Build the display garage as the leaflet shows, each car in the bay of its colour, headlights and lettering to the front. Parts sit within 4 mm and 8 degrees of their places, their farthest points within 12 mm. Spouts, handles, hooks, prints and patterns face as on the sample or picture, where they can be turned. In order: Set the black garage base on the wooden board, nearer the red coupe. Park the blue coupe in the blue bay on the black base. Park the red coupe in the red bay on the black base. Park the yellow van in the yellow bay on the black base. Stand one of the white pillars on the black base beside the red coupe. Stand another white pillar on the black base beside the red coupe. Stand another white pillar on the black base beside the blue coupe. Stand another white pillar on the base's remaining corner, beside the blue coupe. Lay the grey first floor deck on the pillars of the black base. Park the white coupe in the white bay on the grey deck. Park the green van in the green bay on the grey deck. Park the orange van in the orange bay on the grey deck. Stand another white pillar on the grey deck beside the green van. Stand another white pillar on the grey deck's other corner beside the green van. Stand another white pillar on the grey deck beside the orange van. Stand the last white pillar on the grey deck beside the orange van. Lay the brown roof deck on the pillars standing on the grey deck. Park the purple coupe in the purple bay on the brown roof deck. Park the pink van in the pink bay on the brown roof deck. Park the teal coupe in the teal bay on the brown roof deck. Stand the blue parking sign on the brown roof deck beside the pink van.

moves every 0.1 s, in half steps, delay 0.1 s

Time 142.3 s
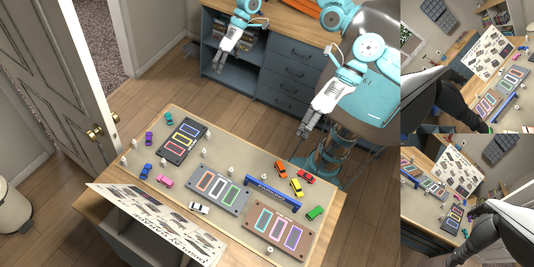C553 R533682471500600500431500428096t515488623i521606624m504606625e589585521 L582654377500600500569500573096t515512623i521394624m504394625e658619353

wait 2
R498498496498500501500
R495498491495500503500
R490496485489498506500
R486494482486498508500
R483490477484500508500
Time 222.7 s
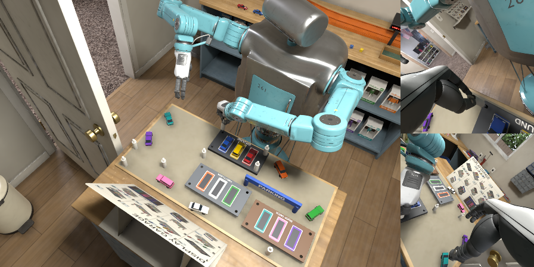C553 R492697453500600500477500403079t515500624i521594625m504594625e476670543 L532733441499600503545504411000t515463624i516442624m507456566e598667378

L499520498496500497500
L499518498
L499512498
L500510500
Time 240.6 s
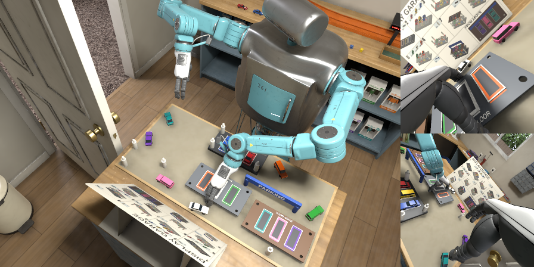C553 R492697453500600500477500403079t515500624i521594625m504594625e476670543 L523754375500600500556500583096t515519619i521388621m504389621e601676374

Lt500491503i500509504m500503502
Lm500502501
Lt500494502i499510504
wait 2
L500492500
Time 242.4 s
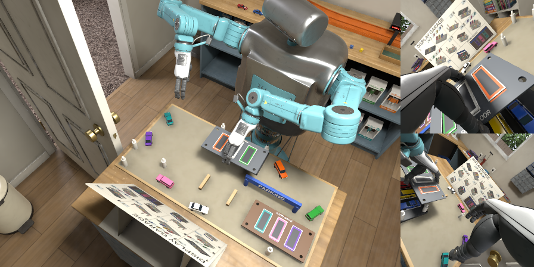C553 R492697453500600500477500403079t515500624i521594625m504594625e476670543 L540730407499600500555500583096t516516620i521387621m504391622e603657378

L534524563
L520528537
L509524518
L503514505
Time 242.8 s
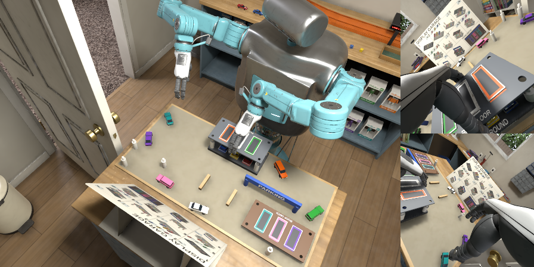C553 R492697453500600500477500403079t515500624i521594625m504594625e476670543 L546735418500600500555500584096t516517620i521387621m504391623e596658382

hold
hold
hold
L500506500
L500510500499502503500
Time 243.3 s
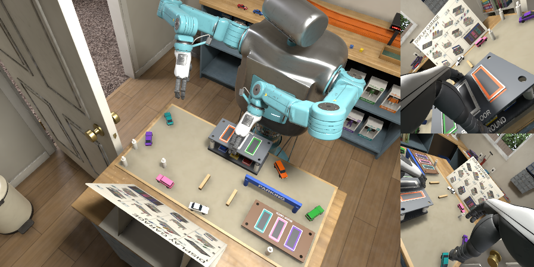C553 R492697453500600500477500403079t515500624i521594625m504594625e476670543 L547736418500600500555500584096t515517620i521387621m504391623e595659382

L500512500
L500510500
L500508500
L500506500
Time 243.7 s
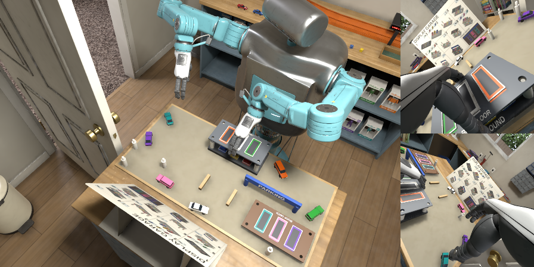C553 R492697453500600500477500403079t515500624i521594625m504594625e476670543 L546738418499600500556501583096t515517620i521387621m504391623e595661382

L500504500
hold
hold
Lt499497500i500512504
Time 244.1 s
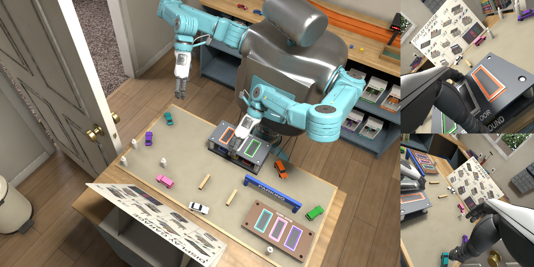C553 R492697453500600500477500403079t515500624i521594625m504594625e476670543 L546739418499600500556501583096t515517620i521387621m504391623e594661382

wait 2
L500500500
L501504502
L501508502
L500512500
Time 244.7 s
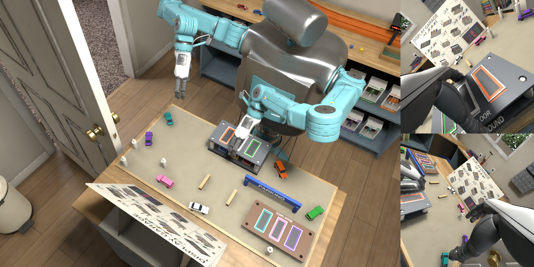C553 R492697453500600500477500403079t515500624i521594625m504594625e476670543 L546740418499600500556501583096t515517619i521389621m504392623e594662382

L500512500
L500510500
L500510500
L500508500
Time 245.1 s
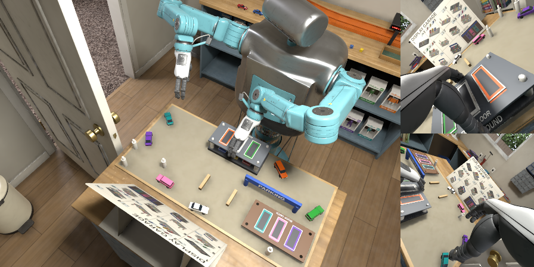C553 R492697453500600500477500403079t515500624i521594625m504594625e476670543 L546742418499600500556501583096t515518619i522389621m504392623e593663382

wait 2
Li499507502
Lt500499500i500502501
Lt500501500i500499500m500499500
Lt499502499i500499499m500498499
Lt500502499i500499499m500497498
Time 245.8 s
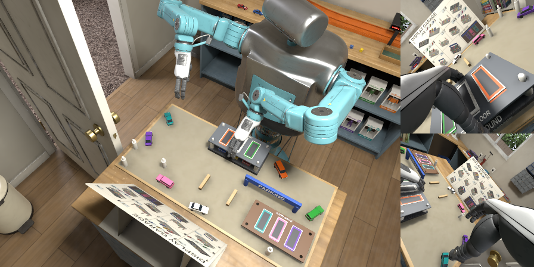C553 R492697453500600500477500403079t515500624i521594625m504594625e476670543 L546743418498600500556501583096t515519619i521386620m504392623e593664382

Lt501502499i500499499m500497498
L500500500t501505497i500494496m500493496
Lt503505497m500493496
Lt498503498i500497497m500494497
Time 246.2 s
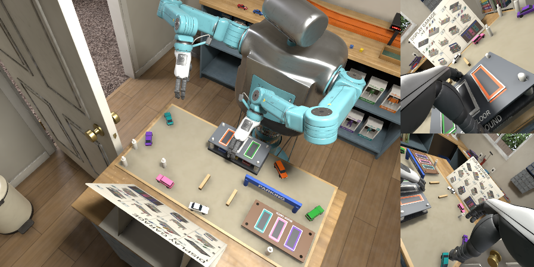C553 R492697453500600500477500403079t515500624i521594625m504594625e476670543 L546743418499600500556501583096t516523617i521383618m504386620e593664382

Rt500502500i500497500m500498500 L500498500t499500500i500500499
R502500490t500508500i500492500m500492500 L500492500
R505500475t500512500i500488500m500488500 L500482500m500499500
R508500448500502500500t500512500i500488500m500488500 L503466496i500500501e512470501
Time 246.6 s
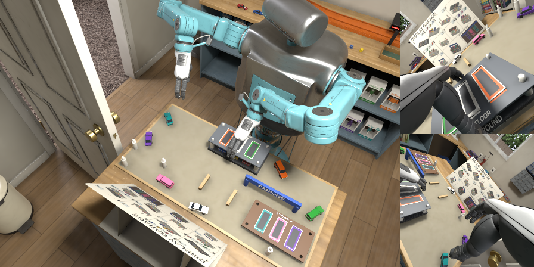C553 R492697451500600500477500403065t516506624i521587625m504587625e475669541 L546741418499600500556501583096t515524616i521382616m504382618e594663382

R510500422t500511500i500488500m500488500 L504448491500502500500t500501500
R513502402500502500500t500510500i500494500m500493500 L514432475500506500500
R517506391t500508500i500495500m500495500e493466395 L524424455500512500500
R518518386498504501500t500502500i500496500m500496500 L537420433500518500500
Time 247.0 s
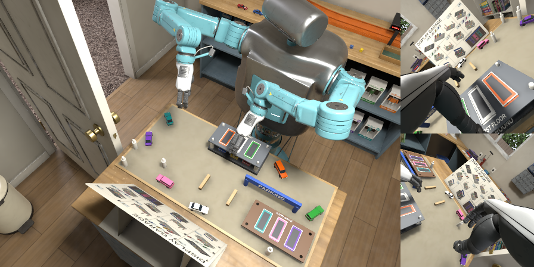C553 R494697435501600501476501403044t516518625i521576625m504576625e472665527 L548730415499600500558501581096t515525616i521382617m504381618e599656380

R517532384t500498500i500499500m500499500 L546422416499524498500
R517552384498504501500t500503499i500497499m500498499 L553432408501526497500e663490465
R517568384t500501500i500499500m500499500 L554448405501526497500e661510475
R518576386497502499500t500502500m500499500 L555468403500526500500e652532487
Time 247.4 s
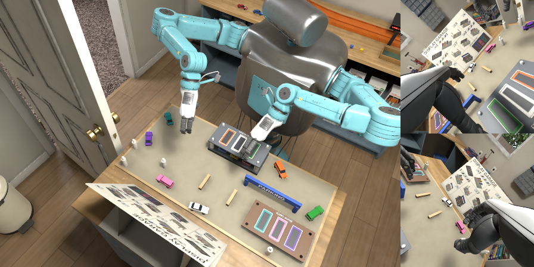C553 R498705410500600501474501404038t516520624i521573625m504573625e473662503 L558715397499600500571500570096t515525616i521382617m504381618e629651371

R518578386497502499500t500505500i500496500m500498500 L554484401499526498500
R517578384498504501500t500501500i500500501m500499500 L554494401499526498500
R516578385i500501500m500501500 L555498403499526498500
R516578385498502501500m500501500 L550500412499524498500
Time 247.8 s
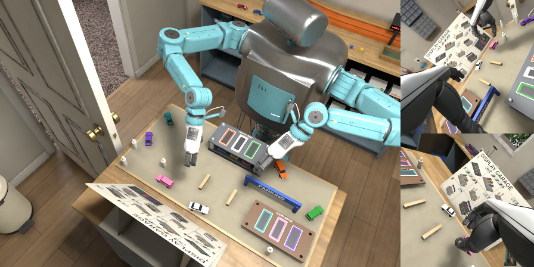C553 R502721386501600501472501404034t516522624i521572626m504572625e479668480 L569712377500600501583500556096t515525616i521382617m504381618e658659370

R516578385498502501500e572548402 L544500425497522499500
R514574395498504501500 L530500445498516501500
R512562408 L520500465500510500500
R509546432 L509500484
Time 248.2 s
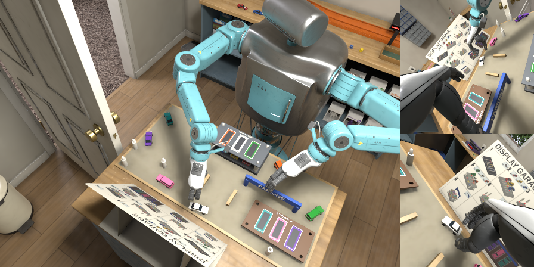C553 R505737363501600501470501405036t515521624i521573625m504573625e494679459 L577712362500600500590500544096t515525616i521382617m504381618e672667373

R504530457
R500514479
hold
hold
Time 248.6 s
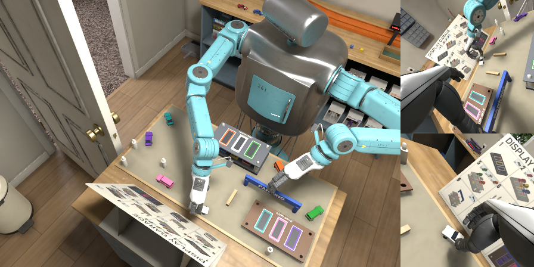C553 R506742355500600501470501405036t515521624i521573625m504573625e506685451 L578712361500600500590500543096t515525616i521382617m504381618e673668373

hold
R497520499e499522503
R496538500e502538504
R496544502
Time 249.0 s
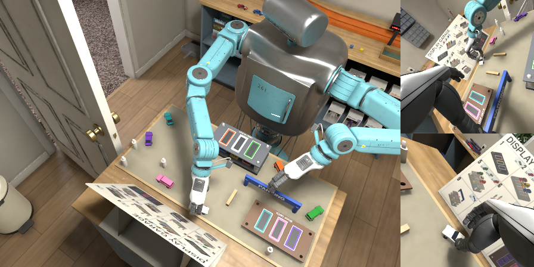C553 R506746355500600500470500405036t515521624i521573625m504573625e506689451 L578712361500600500590500543096t515525616i521382617m504381618e673668373

R498534501
R500528500498500501500
R500520500
R500512500
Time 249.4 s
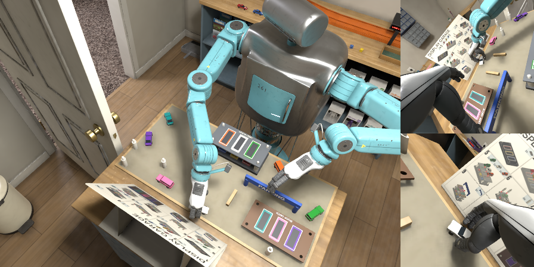C553 R506752355500600500470500405036t515521624i521573625m504573625e506693451 L578712361500600500590500543096t515525616i521382617m504381618e673668373

R500504500
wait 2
Rt500505500i500495500m500495500
Ri500490500m500490500
Ri500495500m500495500
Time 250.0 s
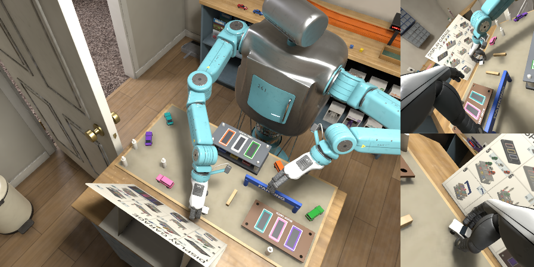C553 R506753356500600500470499405035t516522624i521572625m504572625e507693451 L578712361500600500590500543096t515525616i521382617m504381618e673668373

Rt499504500i500495500m500495500
Rt499504500i500497500
Rt499500500i500499500m500499500
Rt501504499i500498499m500499499
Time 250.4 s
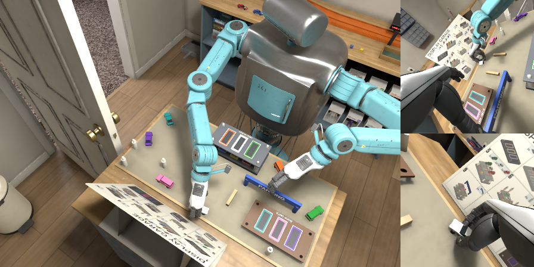C553 R506753356500600500470499405024t515526625i521565626m504565626e506693451 L578712361500600500590500543096t515525616i521382617m504381618e673668373

Rt501508498i500496499m500498499
R500496500
R501486502t501508498i500495499m500497499
R506470511500494500500i499494498m500496499
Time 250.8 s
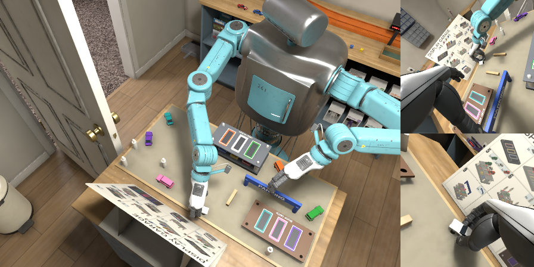C553 R506752356500600500470500405022t515527624i521565626m504565625e506693451 L578712361500600500590500543096t515525616i521382617m504381618e673668373

R515454524500486500500
R528438544500474500500
R543428563500462500500e432458550
R552432581502452499500e432460559
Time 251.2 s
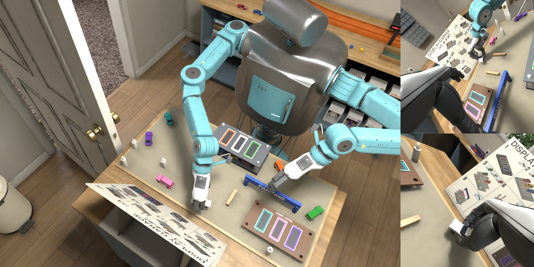C553 R509744360500600499479499402022t515527624i521564625m504564625e498689456 L578712361500600500590500543096t515525616i521382617m504381618e673668373

R560446590502446499500e438472563
R562464594502444499500e449486557
R563482596502444499500e459496551
R564494595502444499500e466504547
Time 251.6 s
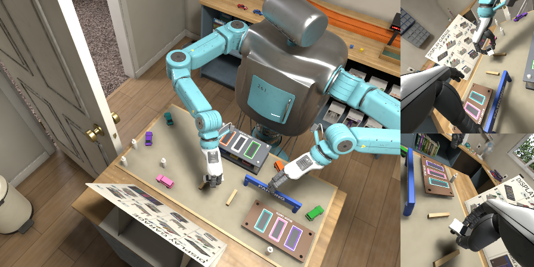C553 R521732378499600499516499401022t515527624i521564625m504564625e486682468 L578712361500600500590500543096t515525616i521382617m504381618e673668373

R564498595502442499500e473508542
R564502595502442499500e478510535
R563502593502442499500e482510530
R559502589502446499500e487510523
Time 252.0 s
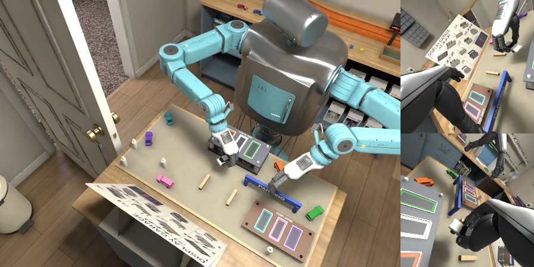C553 R534731398499600499554499416022t516527624i521564625m504564625e479683477 L578712361500600500590500543096t515525616i521382617m504381618e673668373

R555500582502452499500e492508515
R544502565502460499500e496508509
R530504543502472499500
R517508523502484499500
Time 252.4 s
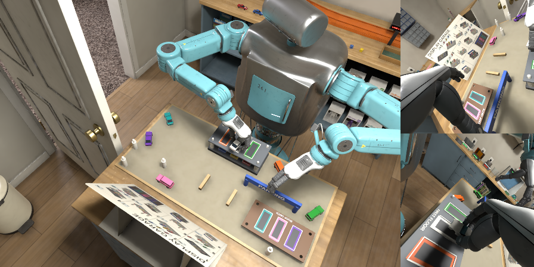C553 R545731414500600499579499439022t516527624i521564625m504564625e477685482 L578712361500600500590500543096t515525616i521382617m504381618e673668373

R507512510
R501510502
R500506500
hold
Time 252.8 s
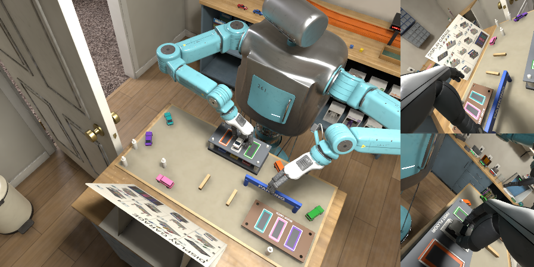C553 R547733418500600499583499445022t516527624i521564625m504564625e477686482 L578712361500600500590500543096t515525616i521382617m504381618e673668373

hold
hold
R501504502
R504506503503502501500
R503508501
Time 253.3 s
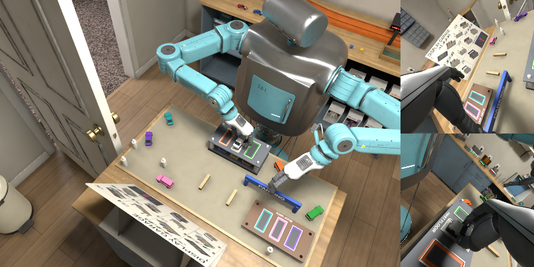C553 R547734418500600499583500445022t516527624i521564625m504564625e477687482 L578712361500600500590500543096t515525616i521382617m504381618e673668373

R500508500
R498508501
R500506500
R500504500
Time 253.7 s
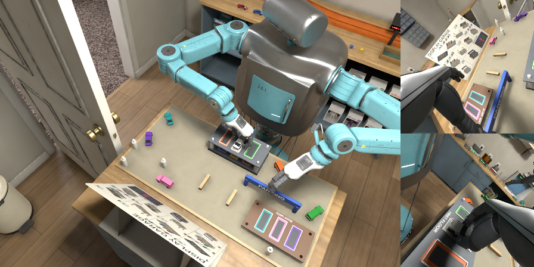C553 R548735418500600501583500444022t516527624i521564625m504564625e477687481 L578712361500600500590500543096t515525616i521382617m504381618e673668373

R500504500t499508498i500496499
hold
hold
Rt500506499m500498500
